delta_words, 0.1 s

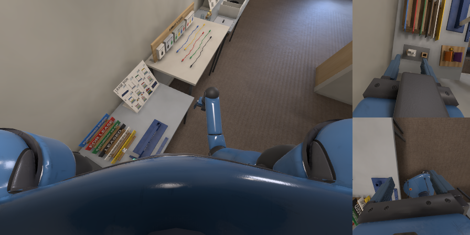R 185 735 417, -2 99 14, 94 7 -32, 94. L -767 696 32, 21 90 37, 87 0 -49, 56. Base. Camera 1049, 0 90 43, 100 0 0

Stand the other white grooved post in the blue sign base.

R right 1 away 1 L away 1 tipaway 0 B500500500
